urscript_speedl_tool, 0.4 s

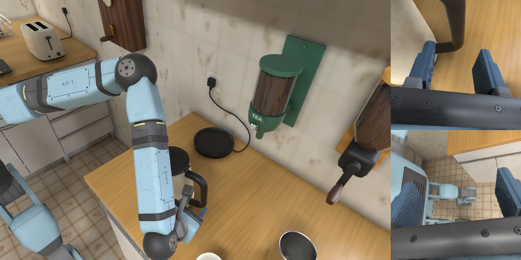R -454 276 46, 39 47 79, 79 27 -55, 94. L 17 622 360, 44 47 77, 81 17 -56, 50. Camera 752, 2 67 75, 100 -4 0

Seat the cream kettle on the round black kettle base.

speedl(in_tool([0.000, 0.000, 0.000, 0.00, 0.00, 0.00]), a=5) # right
rq_move(0) # right
speedl(in_tool([0.017, -0.001, 0.059, 0.00, 0.00, 0.00]), a=5) # left
rq_move(119) # left
